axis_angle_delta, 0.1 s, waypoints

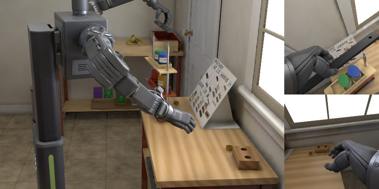R 370 -329 213, 46 54 -71, 77 -64 0, 24, tips 13 21 104, 18 58 106, 3 58 105, -11 58 103, -23 60 91. L 528 296 483, -3 -15 -99, -98 22 0, 21, tips 12 -22 104, 18 -56 106, 3 -56 105, -10 -55 102, -23 -52 92. Base. Camera -229 -1543 796, 31 89 -33, 94 -33 1

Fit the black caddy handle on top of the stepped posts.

right position: 0.0 -0.1 0.0; rotation: 0.09 0.61 0.79 0.3; thumb: 0.0 0.0 0.0; index: 0.0 0.1 -0.1; middle: 0.0 0.0 0.0; ring: 0.0 0.0 0.0; little: 0.0 -0.1 0.0
left position: -0.3 2.5 -3.3; rotation: 0.12 0.18 0.98 2.6; gripper: 0.7; thumb: 0.1 -1.6 -0.5; index: 0.0 1.0 -0.3; middle: 0.0 0.3 -0.1; ring: 0.0 0.3 -0.1; little: 0.0 0.0 0.0
base: 0.0 -0.1 0.0
